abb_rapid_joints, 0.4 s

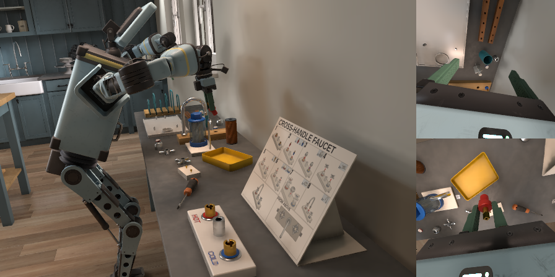R joints 151 71 -113 112 100 -91 36, 455 -390 265, 13 -1 -99, 4 -100 1, 28. L joints 147 67 -99 116 -85 94 -42, 470 348 321, 30 6 -95, 95 -1 30, 110. Torso joints 425. Base. Camera 124 -1795 570, 21 93 -29, 97 -24 -7
T_ROB_R: MoveAbsJ [150.8,71.1,-113.0,111.7,99.5,-91.0,36.2], vmax, fine, tool0;
T_ROB_R: g_MoveTo 27.6;
T_ROB_L: MoveAbsJ [146.7,66.5,-99.1,115.6,-85.5,94.1,-42.1], vmax, fine, tool0;
T_ROB_L: g_MoveTo 110.0;
Set_torso [425.4];
Set_base [0.0,0.0,0.0];

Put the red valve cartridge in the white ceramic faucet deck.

T_ROB_R: MoveAbsJ [151.0,83.7,-110.3,106.3,91.9,-101.0,7.6], vmax, fine, tool0;
T_ROB_R: g_MoveTo 0.3;
T_ROB_L: MoveAbsJ [146.8,66.5,-99.0,115.5,-85.5,94.2,-42.1], vmax, fine, tool0;
